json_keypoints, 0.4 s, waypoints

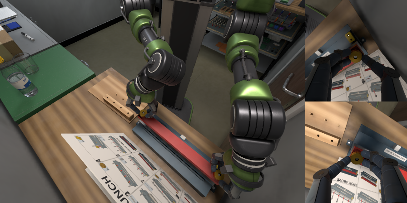R 470 -23 130, 0 2 -100, -14 99 2, 22, tips 0 -20 145, 12 19 147, -12 19 147. L 597 268 131, -3 -1 -100, 91 41 -3, 22, tips 0 21 145, 12 -19 147, -12 -18 147. Base. Camera 733 97 604, -55 -17 -82, -33 95 2
{"right": {"points": [469.5, -26.1, 249.7, 472.6, -44.4, 129.3, 466.6, -2.5, 130.2], "thumb": [0.0, -20.1, 145.5], "index": [11.5, 19.3, 147.3], "middle": [-11.5, 19.5, 147.3]}, "left": {"points": [600.2, 269.6, 250.6, 616.4, 277.2, 130.0, 577.9, 259.7, 131.2], "thumb": [0.0, 20.6, 145.3], "index": [11.5, -19.2, 147.5], "middle": [-11.5, -18.3, 146.7]}, "base": [0.0, 0.0, 0.000]}

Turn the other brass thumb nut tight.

{"right": {"points": [473.5, -24.6, 249.2, 487.3, -41.1, 128.6, 455.3, -3.8, 129.8], "thumb": [0.0, -23.1, 145.5], "index": [11.5, 22.3, 147.2], "middle": [-11.5, 23.0, 147.2]}, "left": {"points": [599.2, 272.2, 250.1, 609.7, 290.0, 129.4, 584.6, 248.2, 130.9], "thumb": [0.0, 23.6, 145.3], "index": [11.5, -22.2, 147.5], "middle": [-11.5, -21.4, 146.7]}, "base": [0.1, 0.2, 0.000]}
